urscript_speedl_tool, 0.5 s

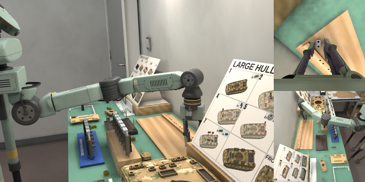R 193 423 944, 0 100 0, -93 0 37, 28. Base. Camera 1275, -1 22 98, 100 6 0

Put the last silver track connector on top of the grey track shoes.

speedl(in_tool([0.001, 0.001, 0.029, 0.00, 0.00, -0.01]), a=5)
rq_move(196)
set_base([0.000, 0.000, 0.000])
